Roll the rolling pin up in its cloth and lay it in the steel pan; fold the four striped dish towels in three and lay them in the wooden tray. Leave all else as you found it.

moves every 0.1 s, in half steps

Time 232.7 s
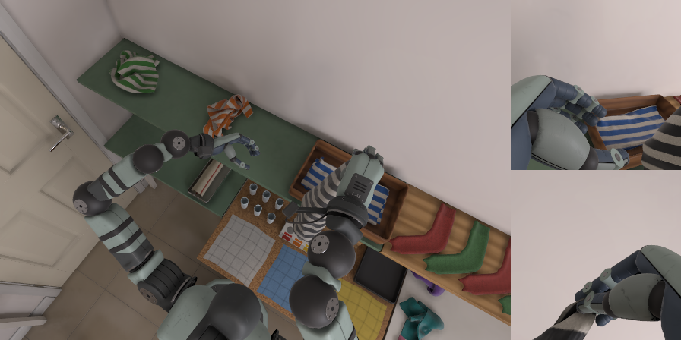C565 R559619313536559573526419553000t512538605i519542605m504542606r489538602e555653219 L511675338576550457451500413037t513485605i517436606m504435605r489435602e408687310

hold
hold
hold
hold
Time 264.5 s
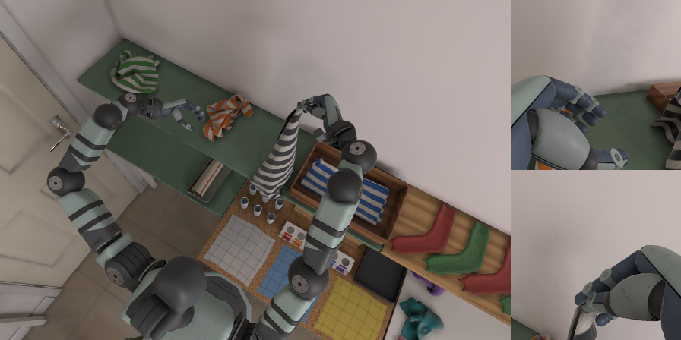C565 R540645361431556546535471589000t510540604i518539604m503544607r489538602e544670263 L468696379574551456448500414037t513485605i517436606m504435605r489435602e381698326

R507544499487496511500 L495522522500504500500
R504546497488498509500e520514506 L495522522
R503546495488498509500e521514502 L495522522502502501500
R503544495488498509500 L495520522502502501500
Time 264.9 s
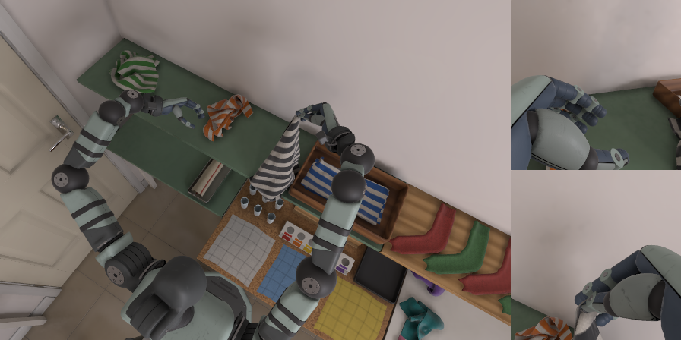C565 R540654361426554539535481592000t510540604i518539604m503544608r489538602e549673263 L467701385572552454446500416037t513485605i517436606m504435605r489435602e383699328

R503546495488498509500 L495522522501502503500
R503546495488496509500 L497522523
R505546496488496509500 L497520523500502500500
R504546497488498509500 L495522522500504500500
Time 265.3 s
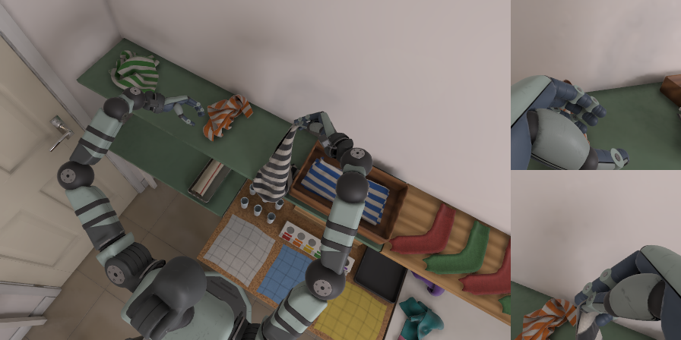C565 R541665361421552532534493594000t510540604i518539604m503544608r489538602e555676262 L466707391571552453445500417037t513485605i517436606m504435605r489435602e386699330

R502544496488498509500 L495522522
R500536496489498508500 L495516518502502501500
R501520494 L498508508
hold
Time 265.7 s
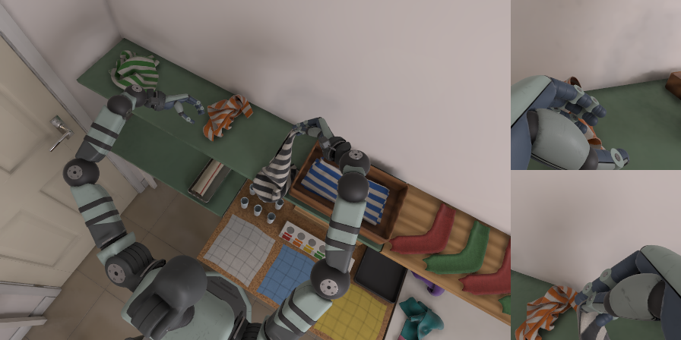C565 R541671361418550528533500594000t510540604i518539604m503544608r489538602e559679262 L465710395570553452444500417037t513485605i517436606m504435605r489435602e389699332

hold
hold
hold
hold
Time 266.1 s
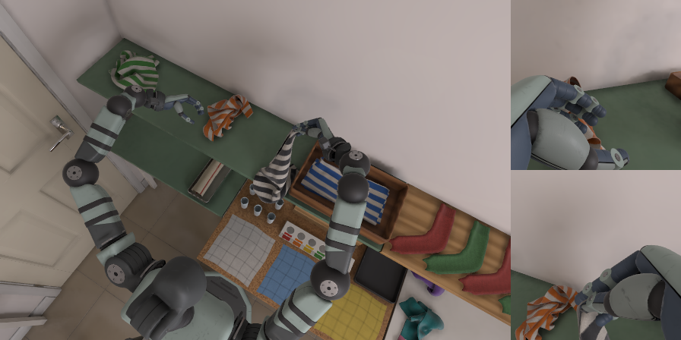C565 R541671361418550528533500594000t510540604i518539604m503544608r489538602e559679262 L465710395570553452444500417037t513485605i517436606m504435605r489435602e389699332

hold
R500500496
hold
hold
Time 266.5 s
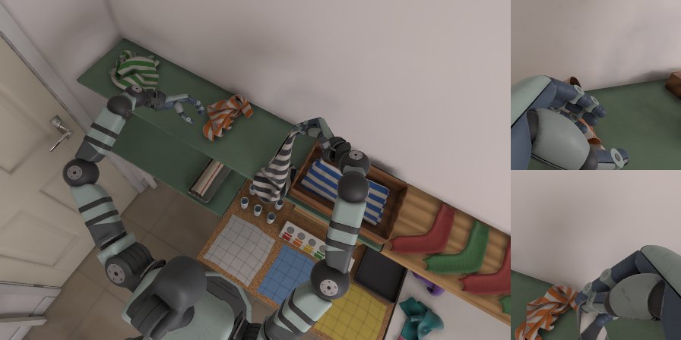C565 R541671361418550528533500594000t510540604i518539604m503544608r489538602e559679262 L465710395570553452444500417037t513485605i517436606m504435605r489435602e389699332

hold
hold
hold
hold
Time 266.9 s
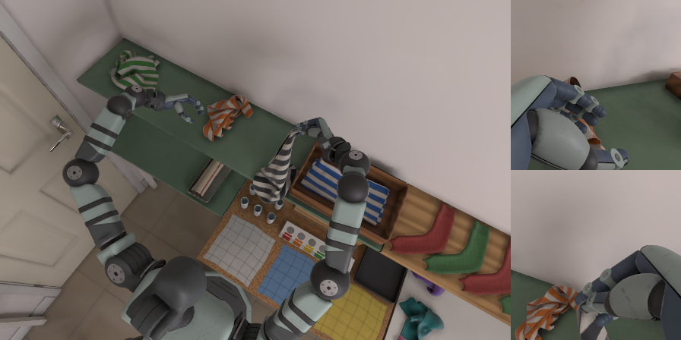C565 R541671361418550528533500594000t510540604i518539604m503544608r489538602e559679262 L465710395570553452444500417037t513485605i517436606m504435605r489435602e389699332

hold
hold
R490500501500502500500
R479498509500506500500
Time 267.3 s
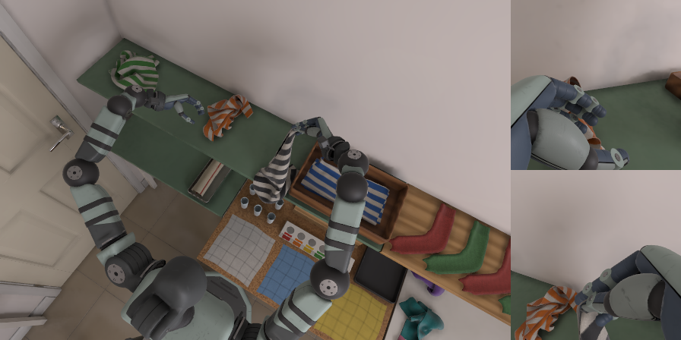C565 R540671362419550529534500594000t510540604i518539604m503544608r489538602e559679263 L465710395570553452444500417037t513485605i517436606m504435605r489435602e389699332

R470498513499506502500
R470498513499506502500
R473498513500506500500
R475498514502506501500
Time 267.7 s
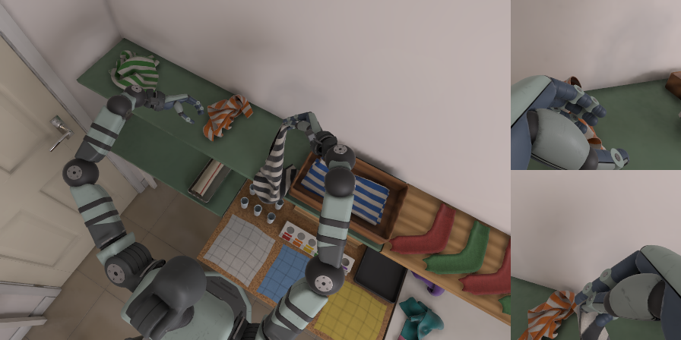C565 R534671366420550533538500592000t510540604i518539604m503544608r489538602e556679265 L465710395570553452444500417037t513485605i517436606m504435605r489435602e389699332

R473498513502506501500
R475498512500506500500
R474498511500506500500
R473498513500506500500
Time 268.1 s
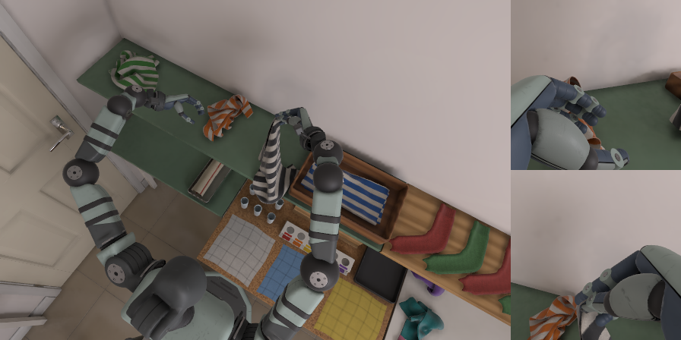C565 R529671370421550536541500591000t510540604i518539604m503544608r489538602e553679267 L465710395570553452444500417037t513485605i517436606m504435605r489435602e389699332

R473498513500506500500
R473498513500506500500
R475498514500508500500
R475498514500508500500
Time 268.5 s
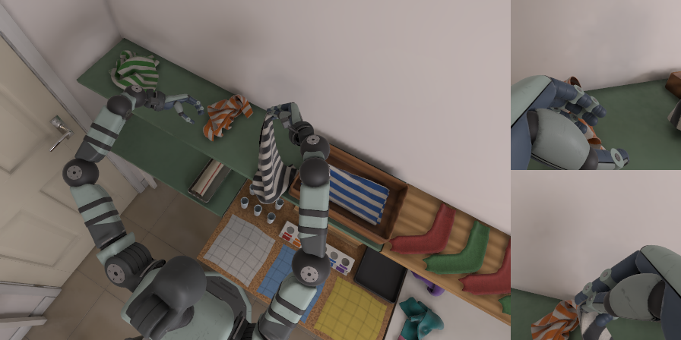C565 R522670374423550540546500589000t510540604i518539604m503544608r489538602e548678269 L465710395570553452444500417037t513485605i517436606m504435605r489435602e389699332

R473498513502506501500
R475498509502506501500
R486498504
R496498498
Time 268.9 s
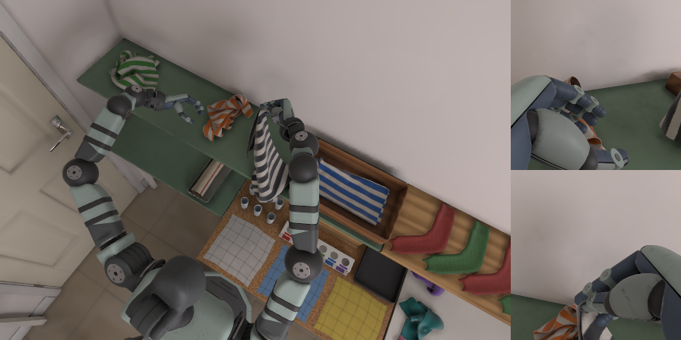C565 R518670377425550543549500587000t510540604i518539604m503544608r489538602e544678271 L465710395570553452444500417037t513485605i517436606m504435605r489435602e389699332

hold
hold
hold
hold
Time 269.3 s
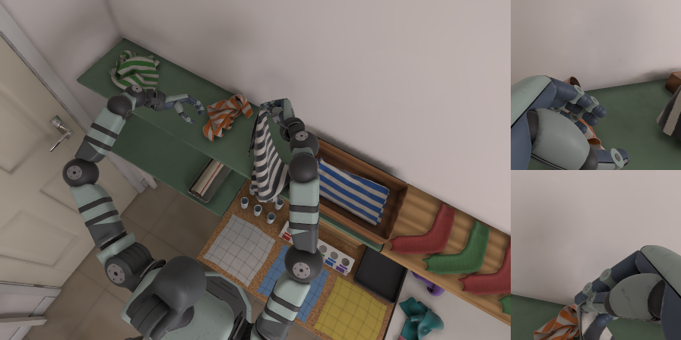C565 R518670377425550543549500587000t510540604i518539604m503544608r489538602e544678271 L465710395570553452444500417037t513485605i517436606m504435605r489435602e389699332

hold
R501500494
hold
hold
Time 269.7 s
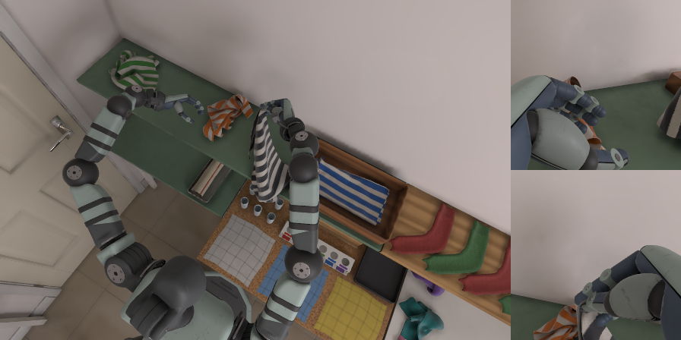C565 R518670377425550543549499587000t510540604i518539604m503544608r489538602e544678271 L465710395570553452444500417037t513485605i517436606m504435605r489435602e389699332

hold
hold
hold
hold
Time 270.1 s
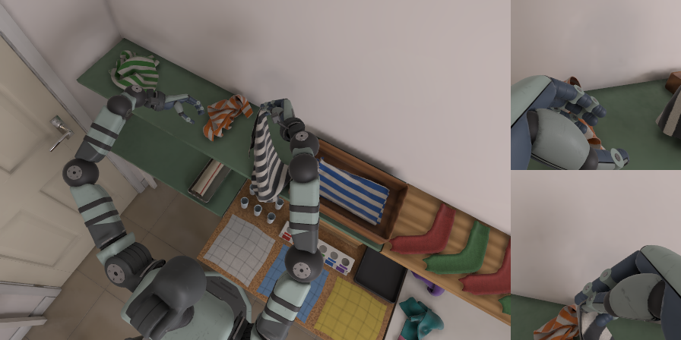C565 R518670377425550543549500587000t510540604i518539604m503544608r489538602e544678271 L465710395570553452444500417037t513485605i517436606m504435605r489435602e389699332

hold
hold
hold
hold
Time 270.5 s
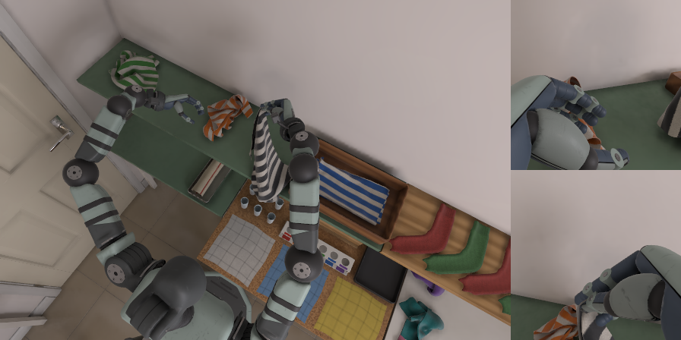C565 R518670377425550543549500587000t510540604i518539604m503544608r489538602e544678271 L465710395570553452444500417037t513485605i517436606m504435605r489435602e389699332

hold
hold
hold
L510504481499486502500
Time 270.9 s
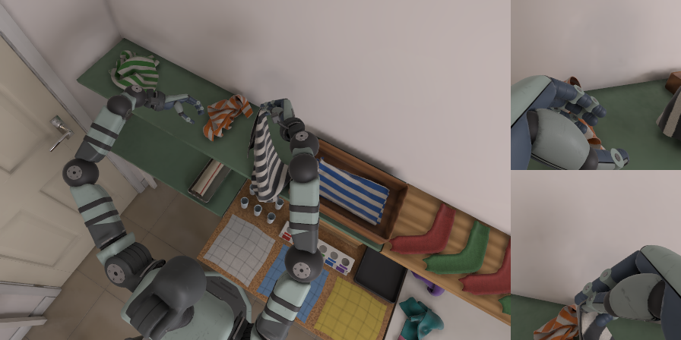C565 R518670377425550543549500587000t510540604i518539604m503544608r489538602e544678271 L465710395571553453444500417037t513485605i517436606m504435605r489435602e389699332

L520508463501472503500
L522508455501468503500
R499498490 L522506455501468503500
L525508457501466503500
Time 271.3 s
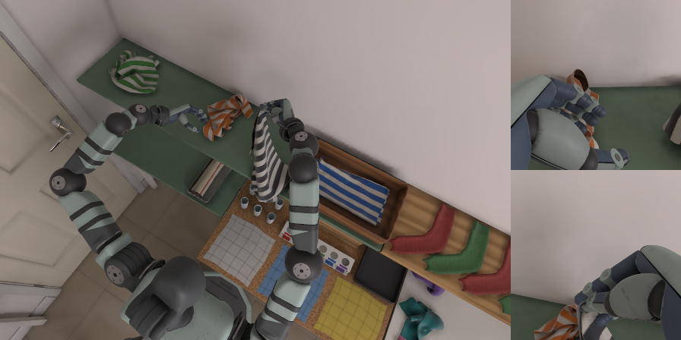C565 R518670376425550543549499587000t510540604i518539604m503544608r489538602e544678271 L470712387579554471465499406037t513485605i517436606m504435605r489435602e379704327

L524510459501466503500
L526510460501466503500
L524508459503468504500
L525508457503468504500
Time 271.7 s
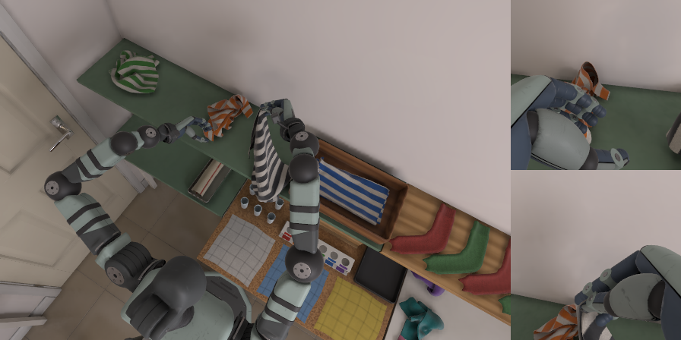C565 R518670377424550543549500587000t510540604i518539604m503544608r489538602e544678271 L475715380582556491489500401037t513485605i517436606m504435605r489435602e376705324

L524508456501466503500
L525508457501466503500
L527510458501466503500e538458514
L531510464502468501500
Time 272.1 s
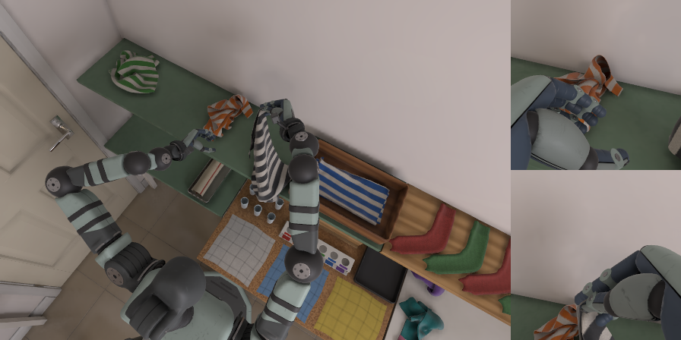C565 R518670377425550543549500587000t510540604i518539604m503544608r489538602e544678271 L480717373581557509511500401037t513485605i517436606m504435605r489435602e380699325

L533512472500468500500
L537512477500466500500
L539510478500466500500
L539510478500466500500e615410489
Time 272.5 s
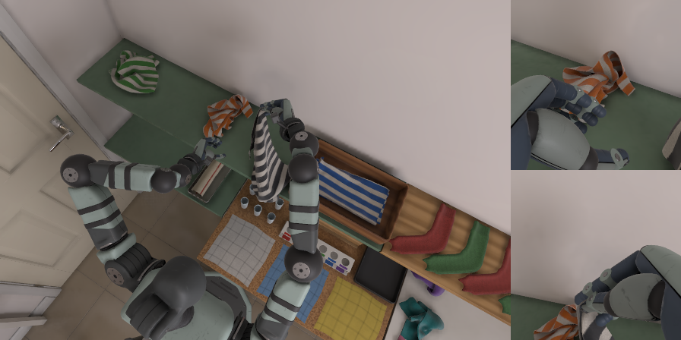C565 R518670377425550543549500587000t510540604i518539604m503544608r489538602e544678271 L488720369576558530537500407037t513485605i517436606m504435605r489435602e397684327

L537512477500466500500e623412470
L537512477500466500500e630424461
L536512479500466500500e631442455
L536510479501466498500e629456449
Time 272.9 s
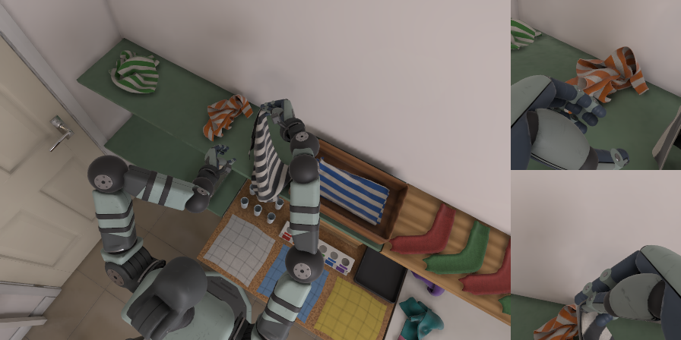C565 R518670376424550543549500587000t510540604i518539604m503544608r489538602e544678271 L494723366567558546556500417037t513485605i517436606m504435605r489435602e424667319

L535510480501470498500e618474450
L523508487500480500500e573490469
L506502494500492500500
L496500498
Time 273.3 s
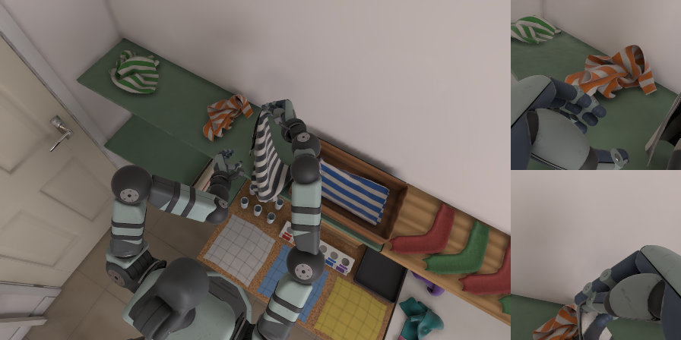C565 R519670376424550543549500587000t510540604i518539604m503544608r489538602e544678271 L499725364560558556568500427037t513485605i517436606m504435605r489435602e440664312

hold
hold
hold
hold
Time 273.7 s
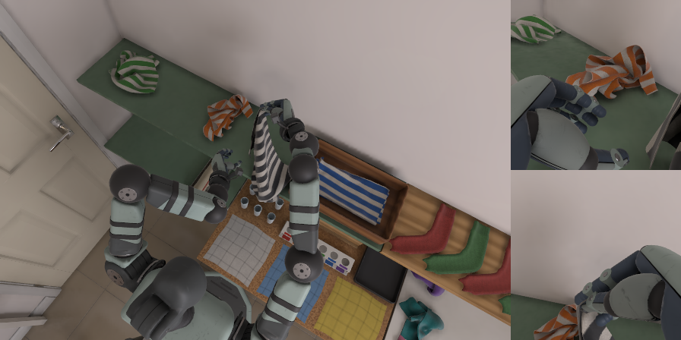C565 R518670377424550543549499587000t510540604i518539604m503544608r489538602e544678271 L498725364560557556568500427037t513485605i517436606m504435605r489435602e440664312

hold
hold
hold
hold
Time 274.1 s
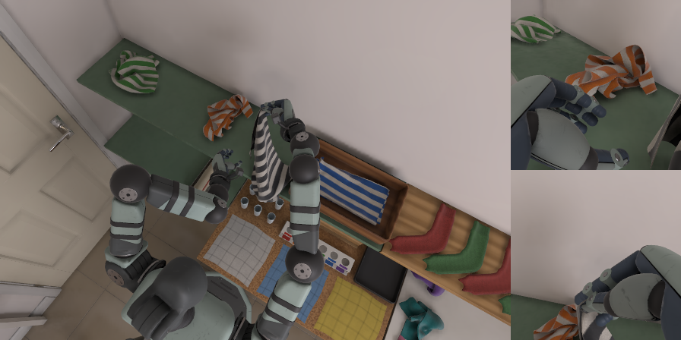C565 R519670377424550543549500587000t510540604i518539604m503544608r489538602e544678271 L499725364560557556568500427037t513485605i517436606m504435605r489435602e440664312

hold
hold
hold
hold
